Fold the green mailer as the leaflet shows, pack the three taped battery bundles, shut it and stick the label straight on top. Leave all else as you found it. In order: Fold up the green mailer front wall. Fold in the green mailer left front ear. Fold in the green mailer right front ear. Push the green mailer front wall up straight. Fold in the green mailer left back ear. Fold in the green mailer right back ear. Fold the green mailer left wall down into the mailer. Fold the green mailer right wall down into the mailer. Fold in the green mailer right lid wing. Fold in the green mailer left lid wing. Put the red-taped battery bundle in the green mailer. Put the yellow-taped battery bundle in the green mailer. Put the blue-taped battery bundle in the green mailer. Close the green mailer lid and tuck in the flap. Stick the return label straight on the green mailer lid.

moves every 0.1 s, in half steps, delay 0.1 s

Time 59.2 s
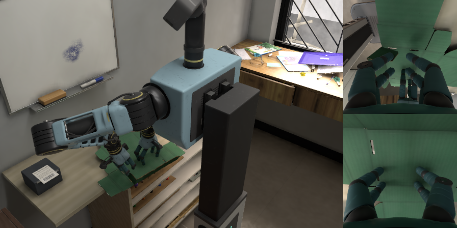C533 R471747541495600505427499432065t518459631i519541631m481540631r481459631e539679575 L451735510524595522431500572025t519520631i519479631m481481631r481520631e408642442

Rm500507501
L494492501
Rm500508501r500509500
hold
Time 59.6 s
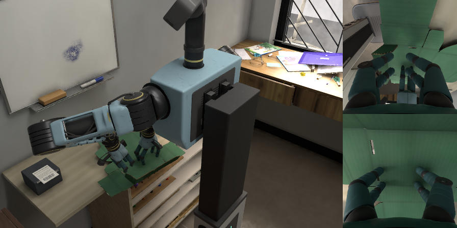C533 R471747541495600505427499432065t518460631i519541631m481540631r481459631e540679576 L450730509523595522431500572024t519520631i519480631m481481631r481520631e408639438

hold
Le504510493
Le513532475
Ri500500501 Le523552460
Le531562453
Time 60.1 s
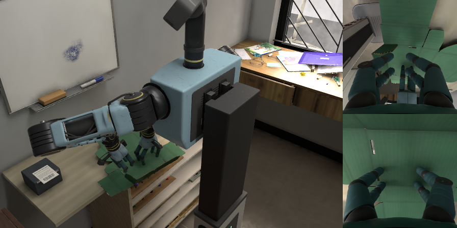C533 R472747541495600505427499432065t518460631i519541631m481540631r481459631e540679576 L450730509524595522431500572024t519520631i519480631m481481631r481520631e408641437

Le536564454
Le539562457
Le543562461
Ri500499500 Le548562464
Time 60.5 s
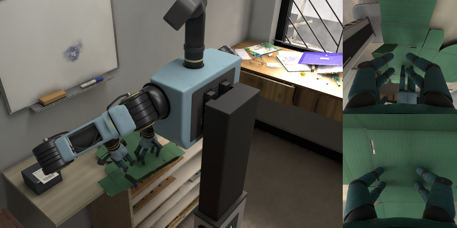C533 R472747541494600504427499432065t518460631i519541631m481540631r481459631e540679576 L450730509524595522431500572024t519520631i519480631m481481631r481520631e414651430

L496504502500500500500e554564467
Rr500509501 Le558566471
Le564566473
Ri500499500 Le572568477
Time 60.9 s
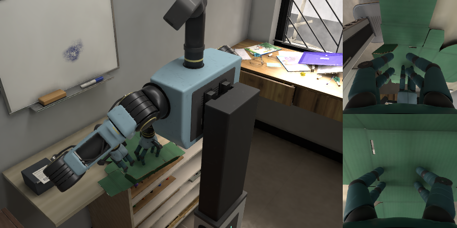C533 R472747541494600504427499432065t518460631i519541631m481540631r481459631e540678576 L450730509524594522431501573024t519520631i519480631m481481631r481520631e422661425

Le581570481
L496502505e590572489
Rm500508500 L494502498498492499500t500510500i500490500m500489501r500510500e578554487
Rt501498501 L490498487497478495500t500522500i500478500m500477501r500522500
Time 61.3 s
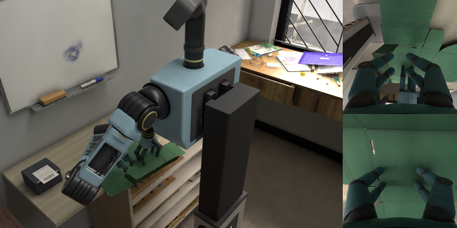C533 R471747541495600505427499432065t518460631i519541631m481540631r481459631e540679576 L450730509524594522431500573024t519520631i519480631m481481631r481520631e434672421

L488496477495464491500t500532500i500468500m500467500r500532500
Ri500498500 L486494473493456486500
L486494470492454485500
Rr500509500 L486494470492454485500t500505499
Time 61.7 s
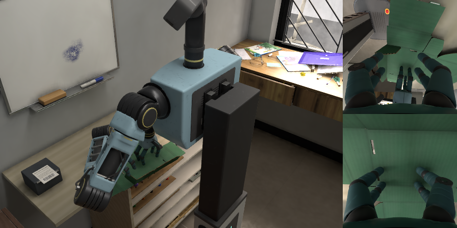C533 R471747541495600505427500432065t519460632i519541631m481540631r481459631e539679575 L448729506525594524421505561078t519548632i519454632m481454632r481546632e441675417

L486494470492454485500
Rt501498500 L487496468492452485500
L487500468492452485500
Rm500508501 L487506468492452485500
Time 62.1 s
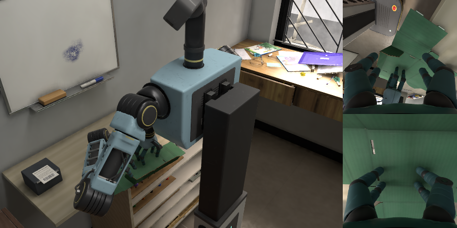C533 R471747541495600505427500432065t519460632i519541631m481540631r481459631e539679575 L447728500526593527408515537090t519553631i519447631m481447631r481553631e443672411

L487510468492454485500
L487514471492454485500
Ri500497501 L487516471492454485500
L489516470492452485500
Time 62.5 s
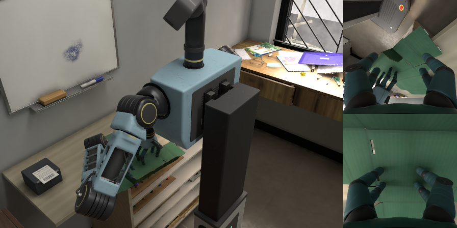C533 R471747541495600505427500432065t519460631i519541631m481540631r481459631e539679575 L445729494526592530403524511090t519553631i519447631m481447631r481553631e446669405

Rr500510500 L489516470492452485500
L489518470492452485500
L487518471493454486500
L489518470492454485500e539494478
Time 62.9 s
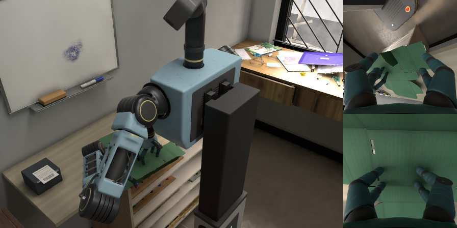C533 R471747541495600505427499432065t519460631i519541631m481540631r481459631e539679575 L444731489525591533407532483090t519553631i519447631m481447631r481553631e451666400

L489518470492452485500
L489518470492452485500
Rt500498499m500509501 L489518470490452487500
Ri500496500 L489516470490454487500
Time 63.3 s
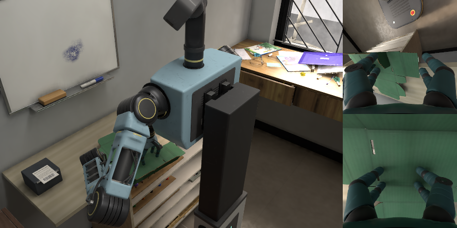C533 R471747541495600505427499432065t519460631i519541631m481540631r481459631e540679576 L443734484523590536418538458090t519553631i519447631m481447631r481553631e457665396

L489516470492454485500e549500489
Rt500499500 L489518470492452485500e553504492
L489518470492452485500e555506496
Rr500510501 L489520470493452486500e551502495
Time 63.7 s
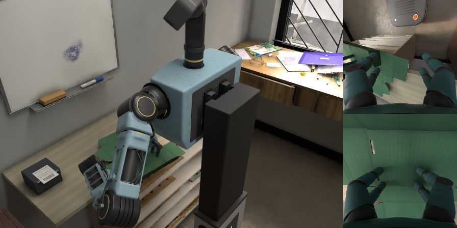C533 R472747541494600504427499432066t519459630i519541631m481540631r481460631e540679576 L441736478521590538435542436090t519553631i519447631m481447631r481553631e465665394

Rt500500501 L492522472496452486500
L496526473502452486500
Ri500495501m500508501 L502530478507454488500
L508534484516456490500
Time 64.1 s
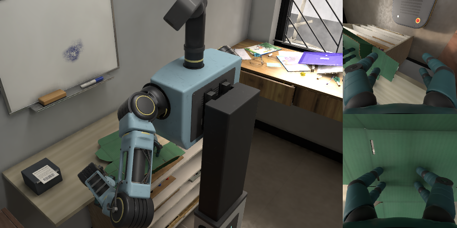C533 R472747541495600505427499432066t519459631i519541631m481540631r481460631e540679576 L440739473517590541459544420090t519553631i519447631m481447631r481553631e473665393

L513540487522458492500
Rt499501501 L516542490525458495500
L518546491525458495500
L519550493526458493500
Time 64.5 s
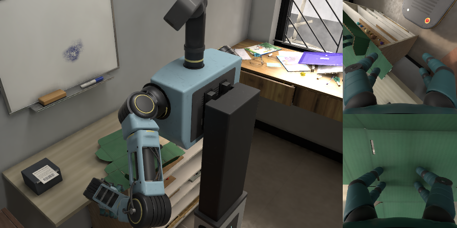C533 R471747541494600505427499432066t519459631i519541631m481540631r481460631e540679576 L443745470510583554481555419090t519553631i519447631m481447631r481553631e485664394

Ri500495500 L517568496525462495500
L512596502524470496500
L501600511518478500500
Rt500501500i500495500r500509500 L488572524
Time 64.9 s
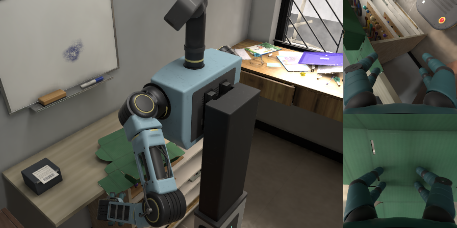C533 R472747541495600505427499432065t519459632i519540631m481541631r481460631e539679576 L446755469499574567500567426090t519553631i519447631m481447631r481553631e493667399

L477536533
L471512538
Rt500502500 L471494535498504499500
L478468523498510499500
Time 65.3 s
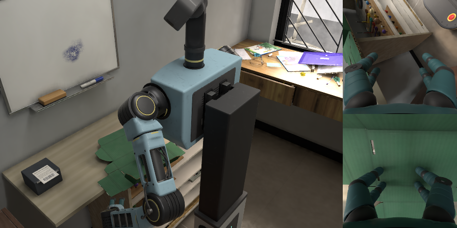C533 R472747541495600505427499432064t519459631i519540631m481541631r481460631e540679576 L443764474495570571504571430090t519553631i519447631m481447631r481553631e492673405

Ri500496500r500508500 L483446517498520499500
Rt499502500m500507500 L488434514497530500500m500496500
L490432515496538499500m500494500
L490434515493542499500m500492499
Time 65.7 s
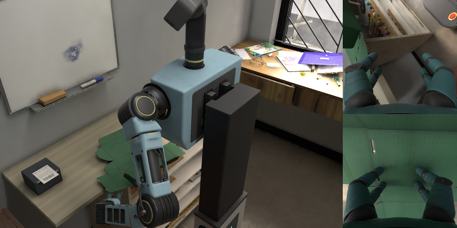C533 R471747541494600505426499433064t519459631i519540631m481541631r481461631e540679576 L441757476501571571498571429090t519553631i519447631m481452632r481553631e488672401

Rr500507500 L491446514493538499500m500491499
L494466510496526499500m500491498
Lm500492498
Rr500506501
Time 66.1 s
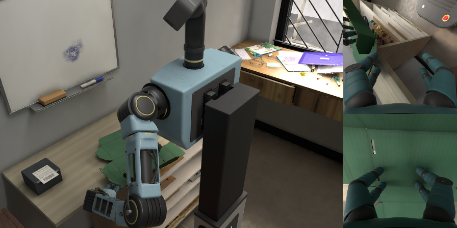C533 R471747542495600504426499433064t519460631i519540631m481542631r481461631e539679575 L441748477515573567483569429090t519553631i519447631m481447631r481553631e480669397

Rm500505501
Ri500496501 Lm500498499
L496500505498502499500t500495500i500504500m500504500r500496500
Rt499502501r500506501 L492494509497514500500t500488500i500511500m500513501r500489500
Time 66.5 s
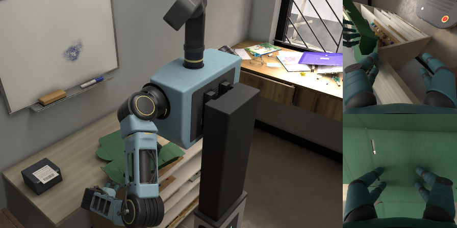C533 R471747541495600505426499433064t519460631i519540631m481541631r481461631e539679575 L441748477517573566481569430090t519553631i519447631m481443630r481553631e479669397

Rm500505501 L490486515497528500500t500488500i500511500m500514501r500489500
Ri500497501 L487482518497538503500t500488500i500511500m500513501r500489500
Rm500504501r500505501 L488480521496544502500t500488500i500511500m500512500r500489500
L488478521496546502500t500488500i500511500m500511500r500489500
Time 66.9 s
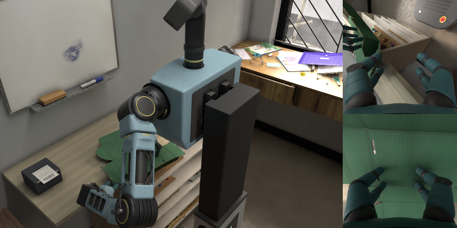C533 R471747541495600505426499433064t518459631i519540631m481541631r481460631e539679575 L440746479524574563473568432068t519541631i519457631m481457631r481543631e473669397

L488476524497546500500t500488500i500511500m500511500r500488500
L488476527497546500500t500488500i500512500m500512500r500488500
L487474531497546500500t500490500i500512500m500512500r500488500
L488470537497544500500t500495500i500511500m500505500r500493500
